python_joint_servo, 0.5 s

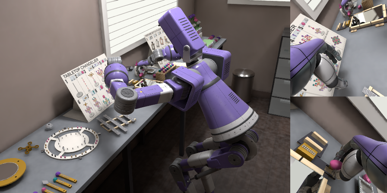R joints 128 55 -96 102 48 -53 52, 658 -225 49, 23 -8 -97, 96 17 21, 21, tips 15 27 124, 24 63 126, 6 63 125, -11 43 55. L joints 142 77 -87 121 102 -67 0, 471 227 153, 0 0 -100, -71 71 0, 54, tips 14 -12 125, 23 -81 126, 7 -81 125, -10 -40 66. Torso joints 257. Base. Camera -527 1295 827, 54 -71 -45, -80 -59 -3
right.servo_j([2.227, 0.961, -1.676, 1.781, 0.834, -0.919, 0.900])
right.gripper.move(0.021)
right.move_thumb(0.015, 0.027, 0.124)
right.move_index(0.024, 0.063, 0.126)
right.move_middle(0.006, 0.063, 0.125)
right.move_ring(-0.011, 0.043, 0.055)
left.servo_j([2.485, 1.339, -1.520, 2.104, 1.785, -1.164, 0.008])
left.gripper.move(0.054)
left.move_thumb(0.014, -0.012, 0.125)
left.move_index(0.023, -0.081, 0.126)
left.move_middle(0.007, -0.081, 0.125)
left.move_ring(-0.010, -0.040, 0.066)
torso.move(0.257)
base.move(0.000, 0.000, 0.000)

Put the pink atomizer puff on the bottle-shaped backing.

right.servo_j([2.185, 0.953, -1.680, 1.789, 0.733, -0.910, 0.952])
right.gripper.move(0.006)
right.move_thumb(0.016, 0.035, 0.122)
right.move_index(0.023, 0.059, 0.125)
right.move_middle(0.006, 0.059, 0.124)
right.move_ring(-0.010, 0.042, 0.056)
left.move_thumb(0.015, -0.012, 0.125)
left.move_index(0.023, -0.082, 0.126)
